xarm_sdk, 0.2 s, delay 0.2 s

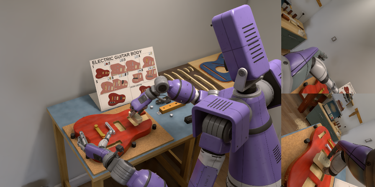R 554 65 125, 39 -7 -92, 17 99 -1, 18, tips 15 24 124, 15 68 125, 6 45 63, -10 43 56. L 431 431 308, 72 -69 0, -69 -71 12, 96, tips 15 12 123, 21 -106 124, 4 -106 125, -13 -107 122. Base. Camera -307 1029 1181, 53 -62 -58, -73 -68 5
right.set_servo_cartesian([554.0, 65.1, 124.6, -179.7, 23.1, 170.3])
right.set_gripper_position(158)
right.move_thumb(15.5, 23.6, 124.3)
right.move_index(15.3, 68.2, 125.2)
right.move_middle(6.3, 44.7, 62.8)
right.move_ring(-10.0, 43.3, 55.6)
left.set_servo_cartesian([430.8, 431.4, 308.5, 88.3, -82.9, 47.7])
left.set_gripper_position(850)
left.move_thumb(15.0, 12.0, 123.1)
left.move_index(21.1, -105.6, 124.2)
left.move_middle(4.0, -106.2, 125.3)
left.move_ring(-12.5, -106.9, 121.5)
base.move(0.0, 0.0, 0.0)

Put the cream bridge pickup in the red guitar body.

right.set_servo_cartesian([598.6, 127.4, 112.8, -180.2, 23.3, 166.2])
right.set_gripper_position(23)
right.move_thumb(16.4, 38.1, 121.1)
right.move_index(17.2, 54.4, 122.1)
right.move_middle(6.3, 44.3, 63.0)
right.move_ring(-10.0, 43.4, 55.6)
left.set_servo_cartesian([430.5, 431.8, 309.0, 87.7, -82.9, 48.3])
base.move(0.1, 0.0, 0.0)
